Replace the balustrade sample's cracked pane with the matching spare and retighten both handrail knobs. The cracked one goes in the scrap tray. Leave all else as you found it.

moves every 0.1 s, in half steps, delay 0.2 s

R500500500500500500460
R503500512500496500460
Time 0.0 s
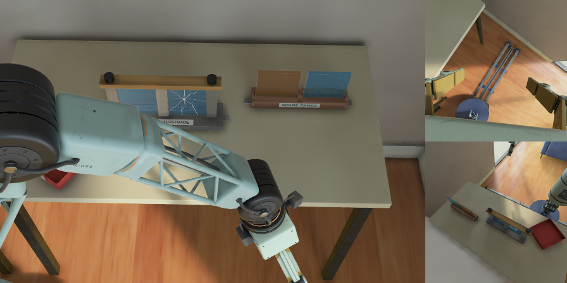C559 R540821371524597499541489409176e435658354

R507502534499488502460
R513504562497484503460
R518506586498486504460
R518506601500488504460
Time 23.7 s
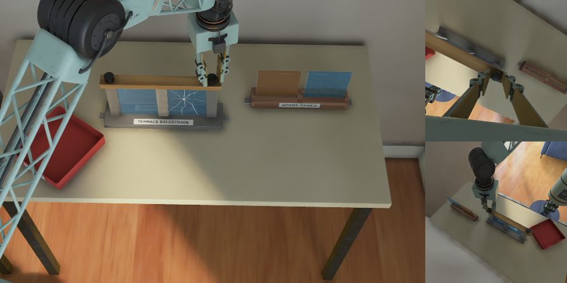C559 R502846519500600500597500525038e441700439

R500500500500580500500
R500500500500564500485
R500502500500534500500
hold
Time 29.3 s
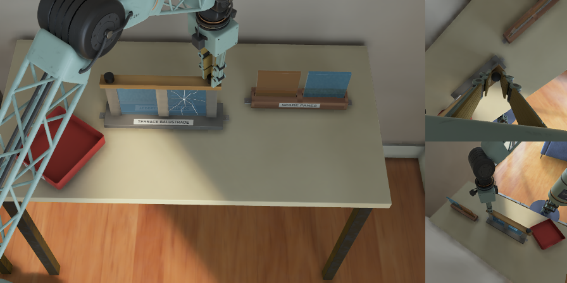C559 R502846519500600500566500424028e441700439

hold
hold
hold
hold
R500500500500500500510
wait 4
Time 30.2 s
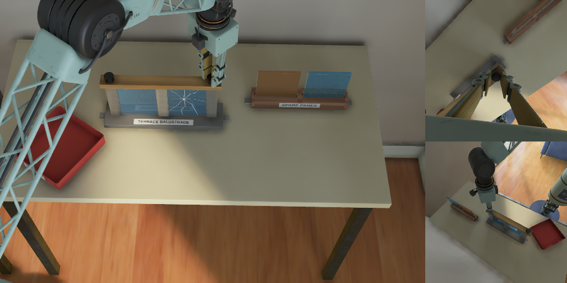C559 R502846519500600500566500425031e441700439

hold
R500498500500518500500
R500496500500548500500
R500496500500568500500
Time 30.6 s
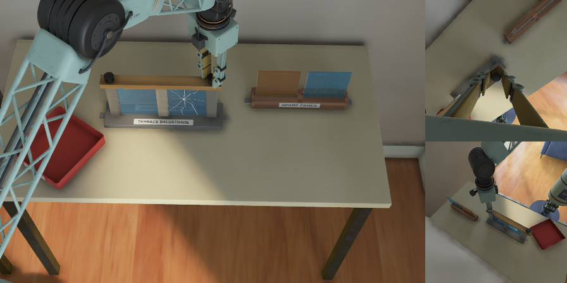C559 R502846519500600500565500424038e441700439

R500498500500576500500
R500500500500580500500
R500500500500582500500
R500500500500582500500
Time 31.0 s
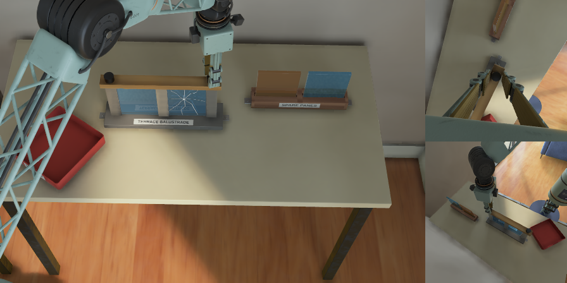C559 R502845519500600500518500402038e441700438

R500500500500580500500
R500500500500580500500
R500500500500580500500
R500500500500580500500
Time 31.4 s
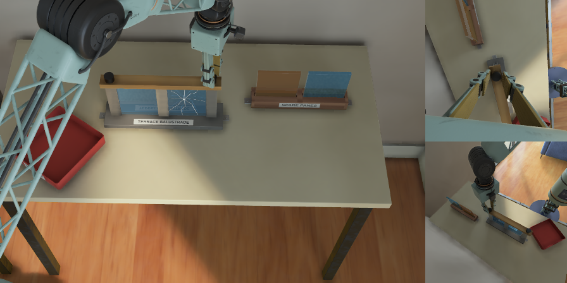C559 R502846519500600500457500410038e441700438

R500500500500580500500
R500500500500582500500
R500500500500582500500
R500500500500580500500
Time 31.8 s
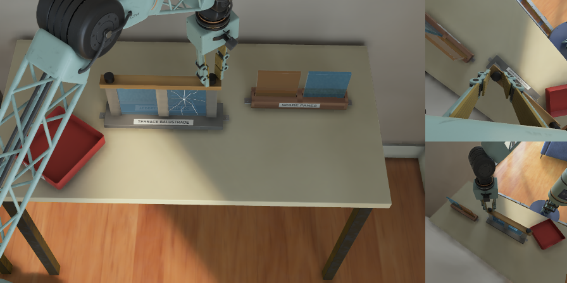C559 R502846519500600500413500451038e441700438

R500502500500580500500
R500502500500580500500
R500500500500580500500
R500500500500582500500
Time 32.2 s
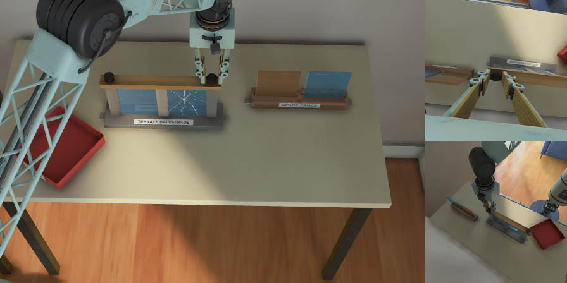C559 R502846519500600500401500511038e441700438

R500500500500580500500
R500500500500580500500
R500500500500580500500
R500500500502580501500
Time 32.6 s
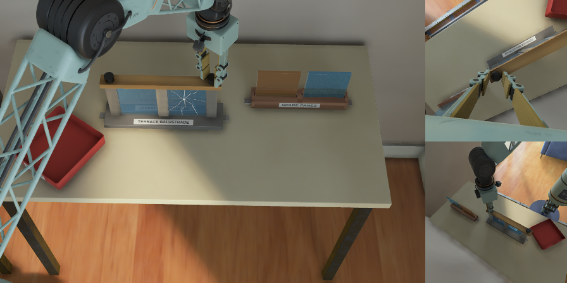C559 R502846519500600500426500567038e441700439

R500502500502582501500
R501500498500582500500
R500500500499580502500
R500500500500580500500
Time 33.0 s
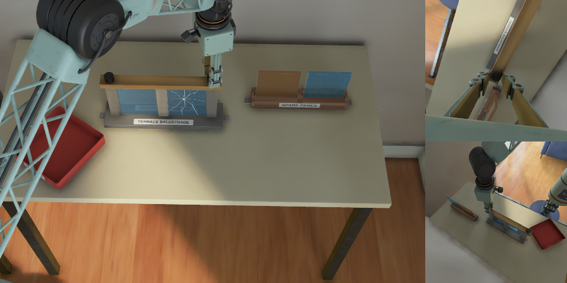C559 R502846519500600500479500598038e441700438

R500500500500580500500
R499500502500580500500
R502502501500582500500
R500502500500580500500
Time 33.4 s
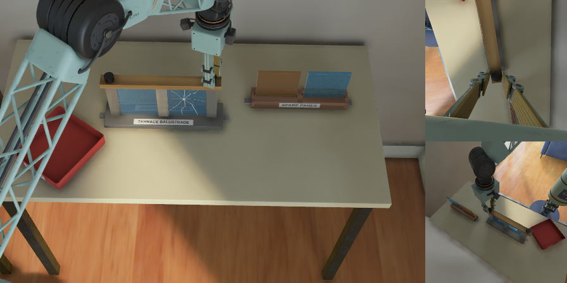C559 R502846519500600500539500592038e441700439

R500500500500580500500
R500500500500582500500
R500500500500580500500
R500500500500580500500
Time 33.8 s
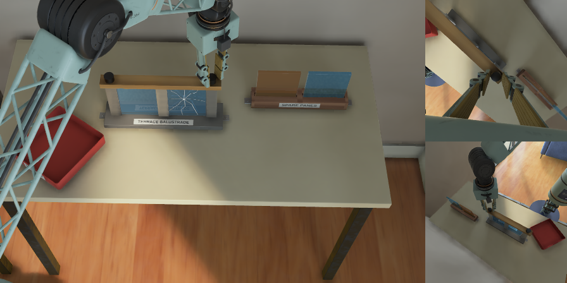C559 R502846519500600500585500552038e441700439

R500500500500580500500
R500500500500580500500
R500500500500582500500
R500500500500562500485
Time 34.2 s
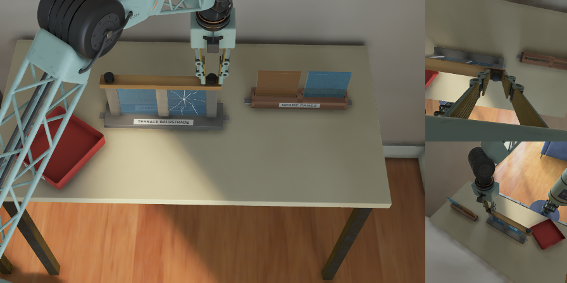C559 R502846519500600500600500493038e441700439

R500500500500528500500
hold
R500500500500500500500
hold
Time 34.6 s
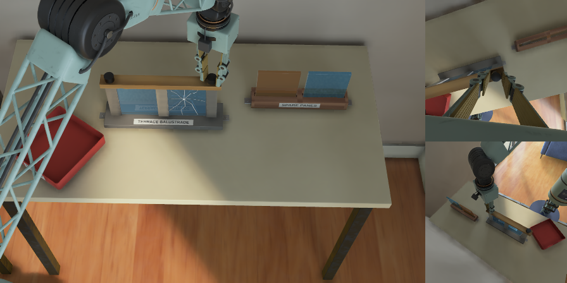C559 R502846519500600500591500458035e441700439

hold
hold
R500500500500500500492
hold
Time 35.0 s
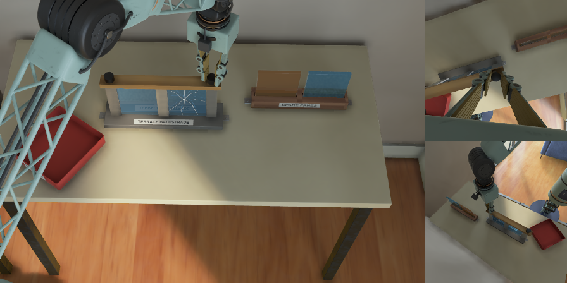C559 R502846519500600500591500458029e441700439

hold
R500500500500466500500
R500500500500430500500
R500500500500418500500
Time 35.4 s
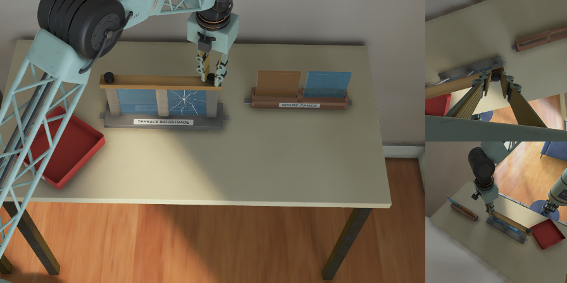C559 R502846519500600500592500461029e441700439

R500500500500420500500
R500500500500420500500
R500500500500420500500
R501500498500420500500
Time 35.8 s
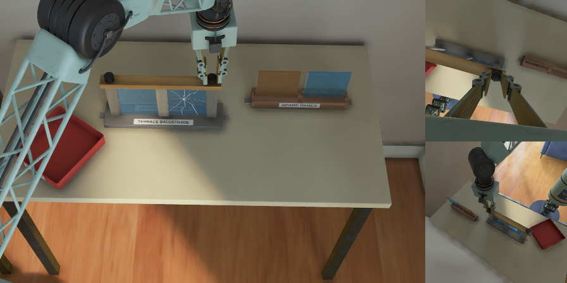C559 R502846519500600500598500521029e441700439

R501500498500418500500
R500500500500418500500
R500500500500420500500
R500500500500420500500
